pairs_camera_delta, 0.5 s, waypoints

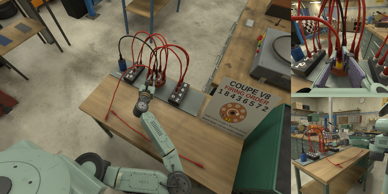R 40 -114 878, 26 -72 64, 96 23 -14, 14. Base. Camera 851, -1 -51 -86

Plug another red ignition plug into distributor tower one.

position x=+1 y=+5 z=+10 rotation rx=-0.9 ry=-0.1 rz=+0.2 grip=-14 | base forward=+0 left=+0 turn_left=+0.0
